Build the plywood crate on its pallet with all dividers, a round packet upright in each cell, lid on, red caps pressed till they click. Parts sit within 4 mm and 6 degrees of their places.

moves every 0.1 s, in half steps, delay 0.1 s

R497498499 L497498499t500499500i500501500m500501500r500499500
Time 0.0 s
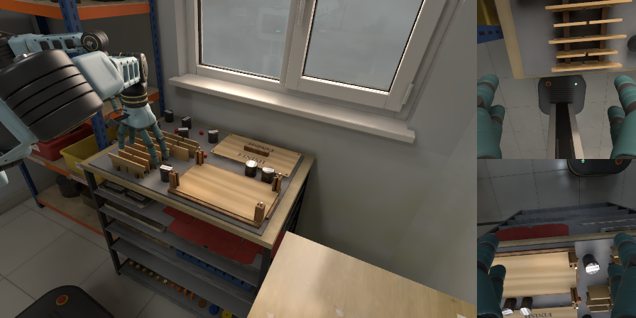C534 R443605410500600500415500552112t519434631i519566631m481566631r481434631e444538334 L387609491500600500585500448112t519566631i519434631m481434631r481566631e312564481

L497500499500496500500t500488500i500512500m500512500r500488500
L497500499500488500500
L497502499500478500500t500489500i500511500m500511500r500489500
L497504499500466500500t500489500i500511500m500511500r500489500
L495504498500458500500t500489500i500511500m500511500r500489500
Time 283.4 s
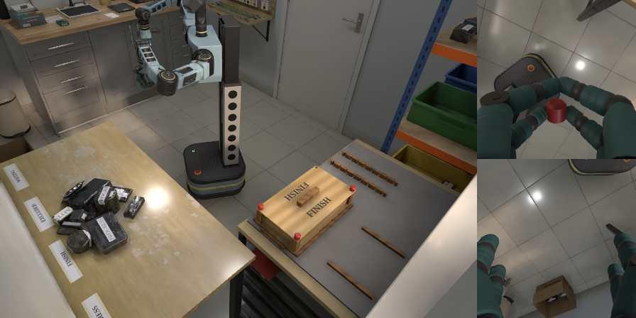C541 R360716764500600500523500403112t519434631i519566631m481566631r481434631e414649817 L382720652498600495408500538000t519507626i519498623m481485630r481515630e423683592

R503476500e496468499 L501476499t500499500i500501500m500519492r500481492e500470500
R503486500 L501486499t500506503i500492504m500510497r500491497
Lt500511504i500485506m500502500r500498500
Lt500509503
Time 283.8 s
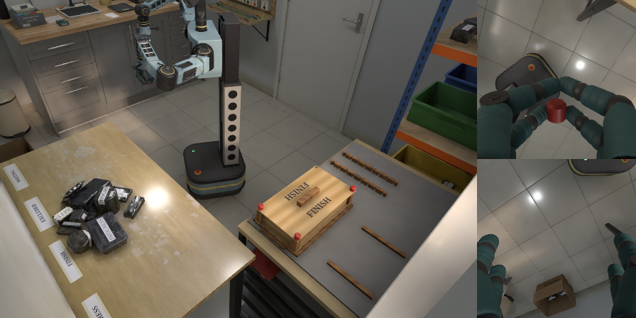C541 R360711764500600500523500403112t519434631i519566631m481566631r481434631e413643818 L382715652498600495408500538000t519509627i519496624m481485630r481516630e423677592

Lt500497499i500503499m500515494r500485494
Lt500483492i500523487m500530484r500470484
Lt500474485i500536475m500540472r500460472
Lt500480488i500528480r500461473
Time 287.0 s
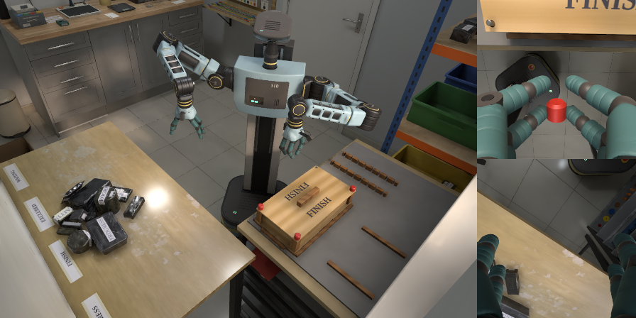C541 R454711534500600501599500483112t519434631i519566631m481566631r481434631e425643604 L566715509503600496429500430009t519514629i519489627m481485630r481516630e637677525

Lt500486492i500520486m500537475r500463476 B503526534
Lt500492496i500511493m500530483r500470483 B502520526
Lt500499500i500503499m500522490r500478490 B502514518
Lt500505502i500495503m500513495r500487495 B501508510
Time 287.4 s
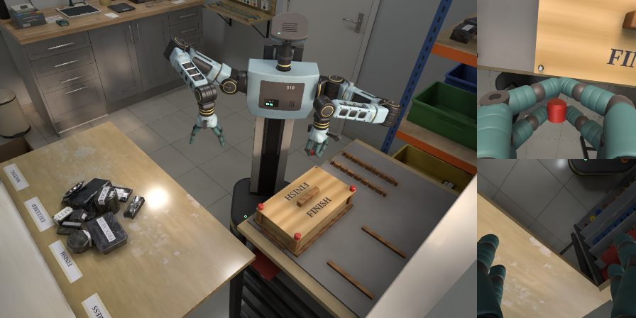C541 R475711521500600501600500494112t519434631i519566631m481566631r481434631e439643588 L588715509503600497437500423000t519507626i519497623m481486630r481515630e657677532

Lt500511504i500486506m500503499r500497499
Lt500510504i500485506m500502499r500498500
Lt500498499i500502499m500516493r500484494
Lt500482491i500523486m500531482r500468482
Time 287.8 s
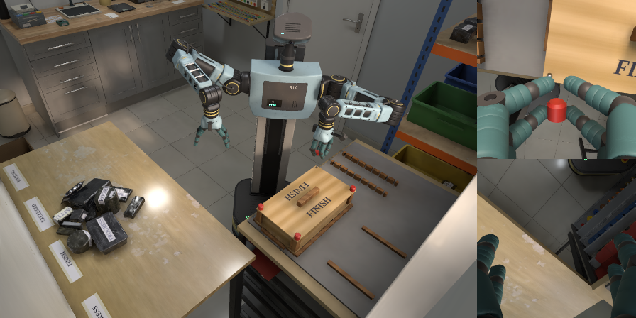C541 R478711520500600500600500495112t519434631i519566631m481566631r481434631e441643585 L592715509504600497438500422013t519516629i519488628m481484631r481517630e660677533

Lt500473485i500535475m500540472r500459472
Lt500480489i500527480r500460472
Lt500489495i500516490m500534479r500466479
Lt500495498i500508496m500527486r500474486
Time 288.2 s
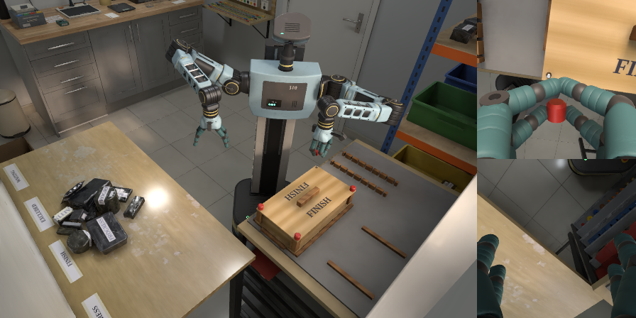C541 R478711520500600500600500495112t519434631i519566631m481566631r481434631e441643585 L591715509504600497438500422000t519507626i519497623m481485630r481515630e660677533

Lt500501501i500500501m500518492r500482492
Lt500507503i500491504m500509497r500491497
Lt500511504i500485506m500502499r500498499
Lt500506502i500491503m500507497r500493497
Lt500491496i500512494m500523489r500477489
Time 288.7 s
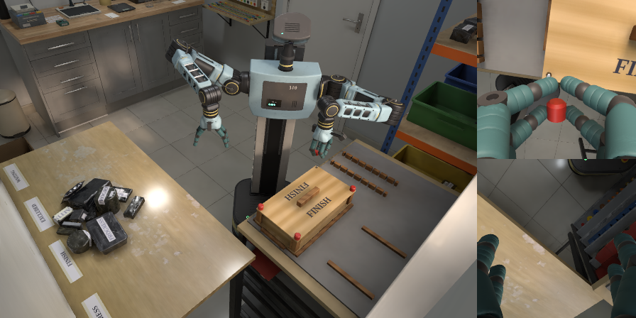C541 R478711520500600500600500495112t519434631i519566631m481566631r481434631e441643585 L591715509504600497438500422011t519515629i519488627m481484630r481516631e660677533

Lt500477488i500530480m500537477r500463477
Lt500476486i500532477m500540472r500460472
Lt500486492i500520486m500537476r500463476
Lt500493496i500511494m500530483r500470483
